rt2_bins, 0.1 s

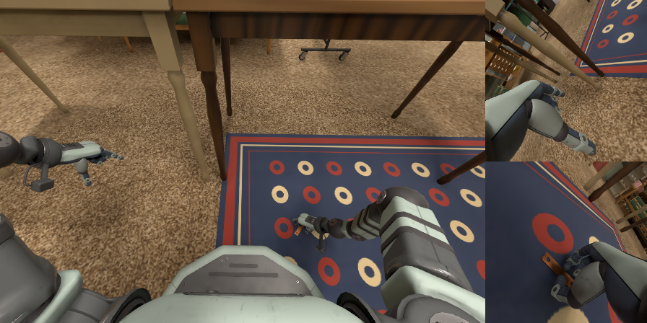R 387 -259 -1, 0 1 -100, 66 75 0, 5, tips 15 26 90, 16 50 91, 5 37 55, -8 35 49. L 401 387 434, 0 0 -100, -86 50 0, 61, tips 12 11 103, 13 -89 104, 5 -36 62, -9 -34 55. Base. Camera 125 6 856, 59 0 -80, 2 -100 1

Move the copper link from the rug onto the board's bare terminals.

0 128 128 132 128 128 128 255 128 130 128 128 127 128 128 128 128 128 128 128 128 128 128 128 128 128 61 128 128 128 128 128 128 128 128 128 128 128 128 128 128 128
